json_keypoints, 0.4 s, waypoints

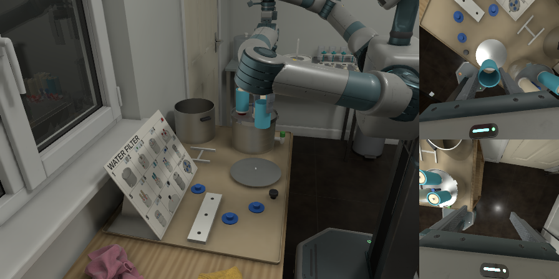R 525 -471 404, 0 0 -100, 0 -100 0, 128. L 472 69 306, 0 0 -100, 75 -66 0, 58. Base. Camera 362 1202 790, 24 -84 -48, -97 -25 -3
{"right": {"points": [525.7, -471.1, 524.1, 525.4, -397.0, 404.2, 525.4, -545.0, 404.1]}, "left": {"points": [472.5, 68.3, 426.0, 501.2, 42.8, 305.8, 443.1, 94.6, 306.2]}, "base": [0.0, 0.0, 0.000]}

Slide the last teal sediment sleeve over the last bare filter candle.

{"right": {"points": [525.7, -471.0, 524.2, 525.4, -396.9, 404.3, 525.4, -544.9, 404.1]}, "left": {"points": [497.6, -77.8, 498.4, 523.1, -100.7, 378.5, 472.4, -55.4, 378.4]}}
